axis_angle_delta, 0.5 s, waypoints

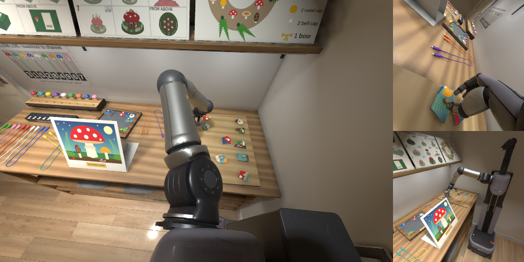R 143 -614 59, 0 0 -100, 90 -43 0, 10, tips 12 23 104, 13 55 106, 5 37 62, -8 34 56. Base. Head -85 52. Camera 56 -78 682, 5 -61 -79, -100 -9 0

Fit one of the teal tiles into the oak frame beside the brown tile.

position: 0.0 -0.1 -2.1; rotation: 1.00 0.06 0.02 0.6; gripper: 0.4; thumb: 0.0 0.6 0.0; index: 0.0 -0.5 0.0; middle: 0.0 0.0 0.0; ring: 0.0 0.0 0.0
base: 0.0 0.0 0.0
